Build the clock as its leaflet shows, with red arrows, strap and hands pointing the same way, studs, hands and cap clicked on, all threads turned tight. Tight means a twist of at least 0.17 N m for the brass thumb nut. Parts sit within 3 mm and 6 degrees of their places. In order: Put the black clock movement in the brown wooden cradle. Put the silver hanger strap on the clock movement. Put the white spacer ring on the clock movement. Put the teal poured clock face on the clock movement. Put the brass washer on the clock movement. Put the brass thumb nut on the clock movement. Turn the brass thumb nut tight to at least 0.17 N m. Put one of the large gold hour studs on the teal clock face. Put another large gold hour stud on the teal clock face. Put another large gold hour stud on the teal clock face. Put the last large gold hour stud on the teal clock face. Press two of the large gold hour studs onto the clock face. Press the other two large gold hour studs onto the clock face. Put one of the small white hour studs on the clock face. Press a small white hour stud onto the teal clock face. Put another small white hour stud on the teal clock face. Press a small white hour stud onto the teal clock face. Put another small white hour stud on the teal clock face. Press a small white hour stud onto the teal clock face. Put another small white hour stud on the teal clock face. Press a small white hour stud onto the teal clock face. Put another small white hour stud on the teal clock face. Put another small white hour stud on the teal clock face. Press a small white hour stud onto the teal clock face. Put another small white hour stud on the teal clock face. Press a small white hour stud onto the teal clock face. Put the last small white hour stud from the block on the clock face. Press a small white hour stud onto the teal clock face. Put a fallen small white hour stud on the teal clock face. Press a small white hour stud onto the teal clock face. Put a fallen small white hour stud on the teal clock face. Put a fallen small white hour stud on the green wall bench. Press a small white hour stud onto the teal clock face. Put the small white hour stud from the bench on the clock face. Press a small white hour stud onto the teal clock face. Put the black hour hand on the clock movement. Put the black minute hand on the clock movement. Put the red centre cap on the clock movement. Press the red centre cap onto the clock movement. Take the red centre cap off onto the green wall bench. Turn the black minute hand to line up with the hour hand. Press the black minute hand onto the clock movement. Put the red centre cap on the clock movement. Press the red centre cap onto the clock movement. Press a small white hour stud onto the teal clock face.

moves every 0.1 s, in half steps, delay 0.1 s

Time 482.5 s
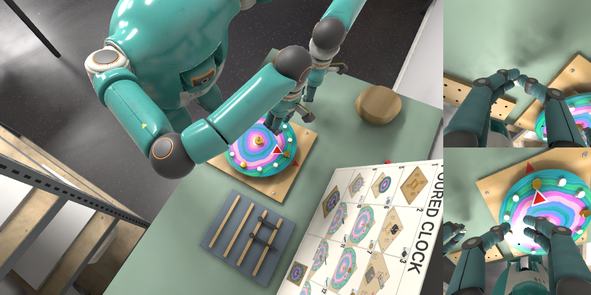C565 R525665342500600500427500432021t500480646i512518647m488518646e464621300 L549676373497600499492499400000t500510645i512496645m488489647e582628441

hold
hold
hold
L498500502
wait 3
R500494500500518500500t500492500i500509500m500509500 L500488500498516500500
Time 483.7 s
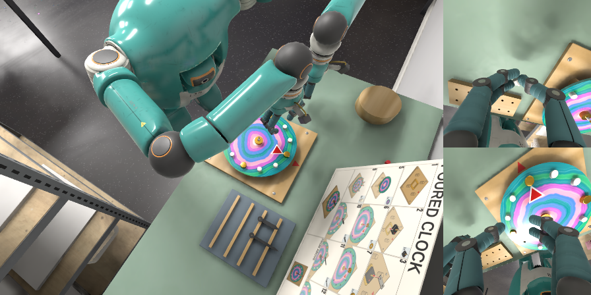C565 R525663342500600500412500452043t500469646i512530647m488530647e464620301 L548672373496600499472498404000t500510645i512496645m488489647e582626441

R500488500500538500500 L500476500498532500500
R500494500500520500500 L500486500498518500500
hold
hold
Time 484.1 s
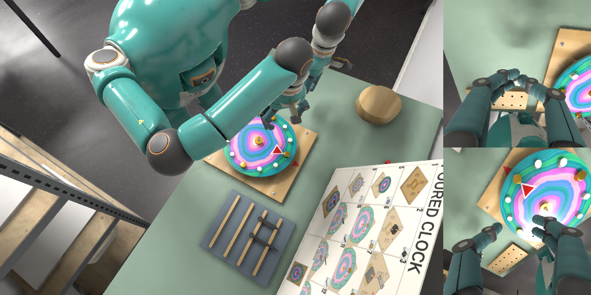C565 R525660342501600500403501477050t500466646i512533647m488533646e463618301 L548667373496600499451497413000t500510645i512496645m488489647e582624440

hold
B499499502
B497494507
B493488515
B490481524
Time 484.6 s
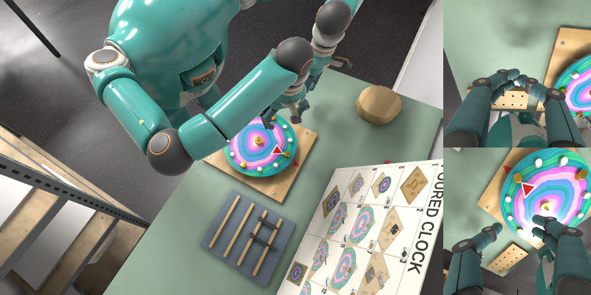C565 R525660342500600500403500477050t500466646i512533647m488533646e463618301 L548667374496600499451497413000t500510645i512496645m488489647e581624441

R496498500 B487476531
B485471536
B484468541
L498500498 B483466544
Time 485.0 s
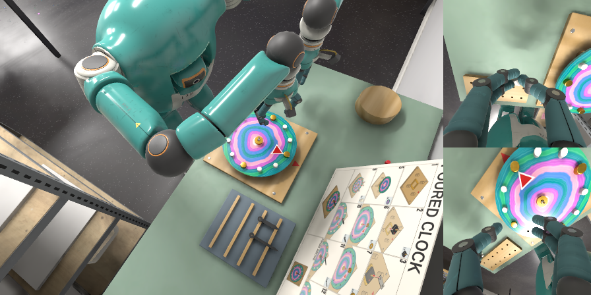C565 R520660347500600500405500468050t500466646i512533647m488533646e463618300 L541667380496600498459497409000t500510645i512496645m488489647e567624450

B482465545
B482464545
B483466543
B484469540
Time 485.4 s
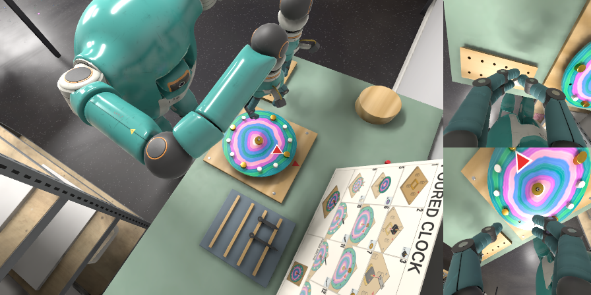C565 R513660353500600500410500456050t500466646i512533647m488533646e463618299 L529667389497600498472497404000t500510645i512496645m488489647e546624461

B486473536
B488477530
Lt500496499m500510496 B491483522
B494489514
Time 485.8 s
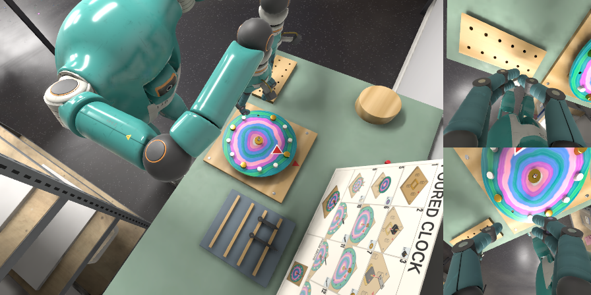C565 R507660357501600500416501446050t500466646i512533647m488533646e462618298 L518666394497600497483497402000t500510645i512496645m488489647e527624469

hold
hold
hold
hold
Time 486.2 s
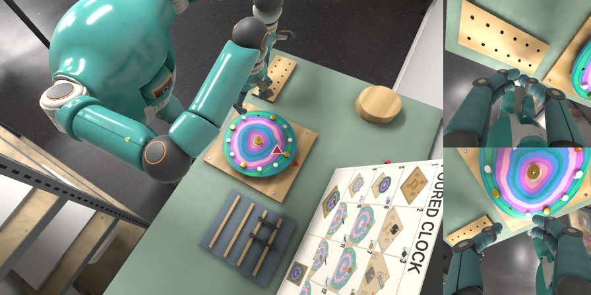C565 R505660358501600500417501444050t500466646i512533647m488533646e462618298 L516667396497600497485497401001t500511646i512496645m488490647e523624470

hold
R490504488506524494500 L498500492490514500500
R482510476514548490500 L498500484480530500500
R476514468520562488500 L496500480476538498500
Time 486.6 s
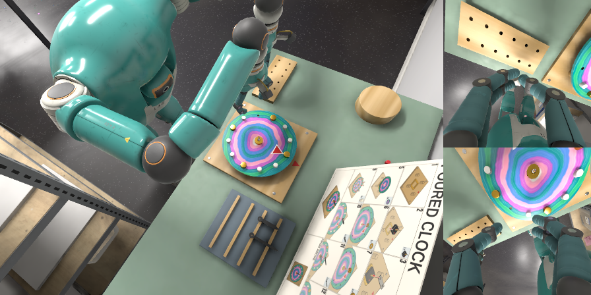C565 R505661357502600502414503450050t500466646i512533647m488533646e461618296 L516667395497600495481494402001t500511646i512496645m488490647e523624471

R473516466524568490500 L496500478474540496500
R473516464528570492500 L498500478472540496500
R473518464530570492500 L498500478470538494500
R473518466534570495500 L496500478470538490500
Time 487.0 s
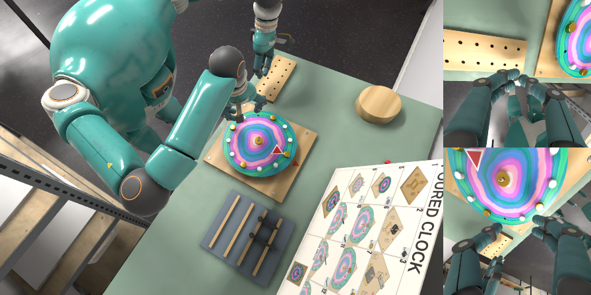C565 R500664350515598514401516498050t500466646i512533647m488533646e450623281 L515666390495597477454477414001t500511646i512496645m488490647e521627476

R473516466536568497500 L496500478472538488500t500494498m500508497
R471516464538568501500 L496500478472538488500
R473518464538564501500 L498500478472536486500
R480518474532548504500 L498500478472536484500
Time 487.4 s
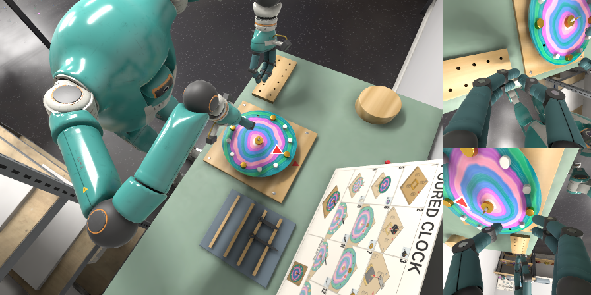C565 R494668343529591528415512551050t500466646i512533647m488533646e433629268 L514666385493591458430466438001t500511646i512496645m488490647e518630482

R486516484522532504500 L496502478470536482500
R494512492510516502500 L496502478470534480500
L498502478470532478500
R500500500500500500500 L498500478470530476500e486512520
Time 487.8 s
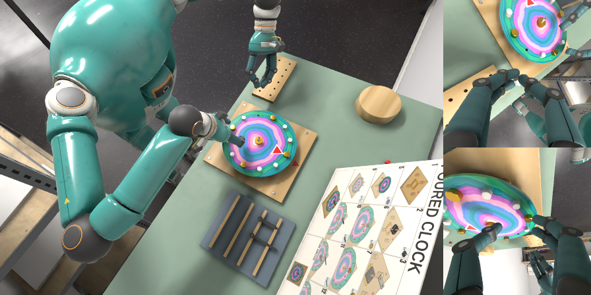C565 R491671339537587534432500573050t500466646i512533647m488533646e421632263 L513666379491581442412466466000t500510646i512496645m488490647e516633487

R500500500 L496502478470530476500e488514516
Re500494500 L496500478470530474500
L496502478470528474500
L496500478470524472500
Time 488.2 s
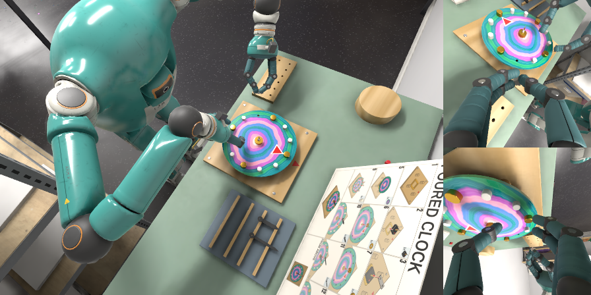C565 R491671339536587534432500573050t500466646i512533647m488533646e421632263 L513666374490568427402479494000t500510646i512496645m488490647e513637491

L496502476470522470500
L496502476470522468500
L496502476470522468500
L496502476470520466500
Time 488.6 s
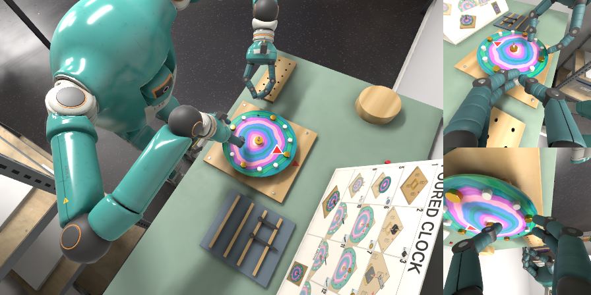C565 R491671339537587534432500573050t500466646i512533647m488533646e421632263 L512666369489552415401502514000t500510646i512496645m488490647e511644492

L496502478470516466500
L498502476467514464500
L498504476469514464500
L498514480476510470500
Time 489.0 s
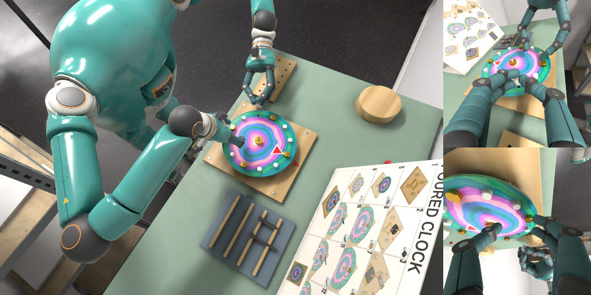C565 R491671339537587534432500573050t500466646i512533647m488533646e421632263 L511666363489534407408531523000t500510646i512496645m488490647e509654492

L498526486482506478500
L498530494490504488500
L498526498
L498514500
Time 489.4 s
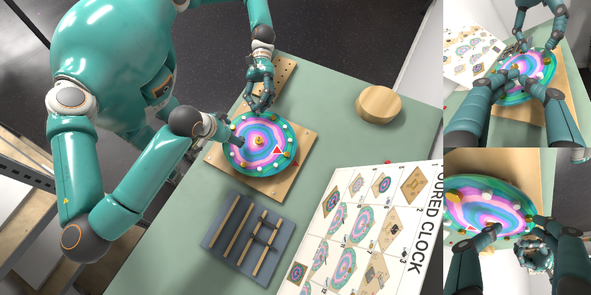C565 R491671339537587534432500573050t500466646i512533647m488533646e421632263 L511671360488523403416549522000t500510646i512496645m488490647e506665490

hold
hold
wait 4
L502500500
hold
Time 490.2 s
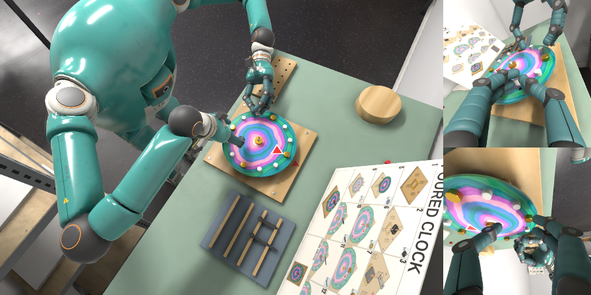C565 R491671339537587534432500573050t500466646i512533647m488533646e421632263 L511672360488523403416549522000t500510646i512496645m488490647e506666490

hold
hold
L502502500
L504504500
L504504500
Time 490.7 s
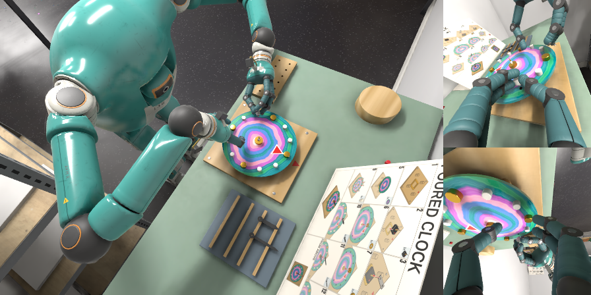C565 R491671339537587534432500573050t500466646i512533647m488533646e421632263 L511673360488523403416549522000t500510646i512496645m488490647e505666490

L502504500
L502504500
L500504500
L500504500
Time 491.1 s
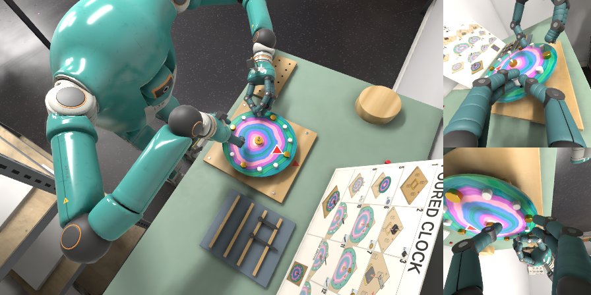C565 R491671339537587534432500573050t500466646i512533647m488533646e421632263 L512673360488523403416549522000t500510646i512496645m488490647e505667490

L500504500
L500504500
hold
hold
